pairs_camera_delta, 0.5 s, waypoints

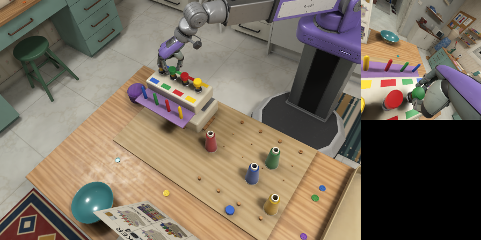R -32 -194 1105, 12 58 81, -98 22 -1, 24, tips 15 27 122, 24 66 123, 6 66 123, -8 30 72, -16 31 63. Base. Camera 1037, -11 -57 -81

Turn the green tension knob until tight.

position x=-1 y=-1 z=-1 rotation rx=+8.0 ry=+36.6 rz=+52.3 grip=-15 thumb thumb_x=+1 thumb_y=+11 thumb_z=-3 index index_x=-1 index_y=-8 index_z=-1 middle middle_x=+0 middle_y=-7 middle_z=-2 ring ring_x=+0 ring_y=-2 ring_z=-7 little little_x=+0 little_y=-1 little_z=-5 | base forward=+0 left=+0 turn_left=+0.0
